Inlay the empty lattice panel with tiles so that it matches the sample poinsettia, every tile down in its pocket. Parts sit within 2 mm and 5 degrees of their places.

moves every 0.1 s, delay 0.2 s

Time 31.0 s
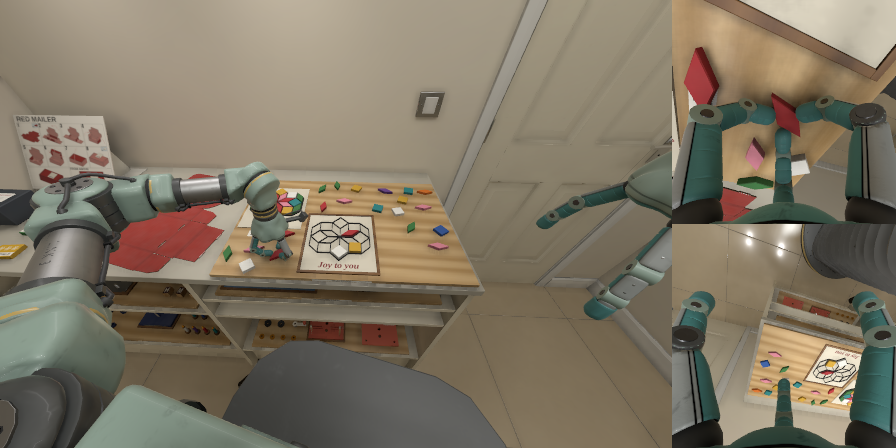C543 R583557295500600500404500528142t500418647i571541647m429541647e632522251 L456627358500600500576500435022t500522633i515490633m485490633e395559325

L512480501500489500500
L523481503500483500500
L533484505500479500500
L540487506500476500500
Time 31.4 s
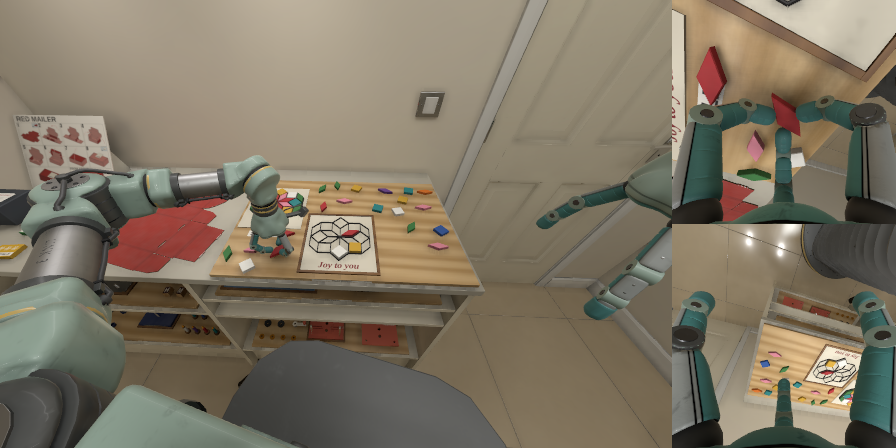C543 R583557295500600500404500528142t500418647i571541647m429541647e632522251 L459622359500600500581500441022t500522633i515491632m485490633e397557327

L543490506500475500500
L544493506500476500500i499503499m501504499
L544496506500476500500
L544498506501476500500t500496498
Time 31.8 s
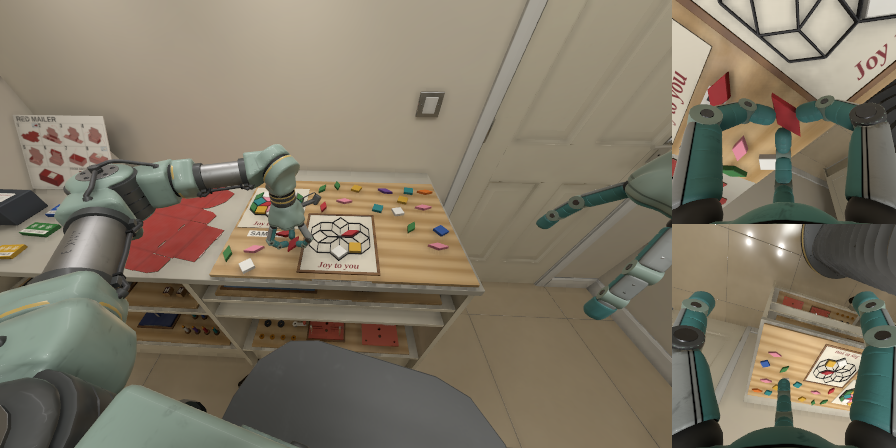C543 R583557295500600500404500528142t500418647i571541647m429541647e632522251 L472618361500600500594500465022t500522633i515491632m485490633e409557333

L544499506501476500500
L544502505501476500500
L543504506500476499500e545515511
L540508505500476499500e541516508
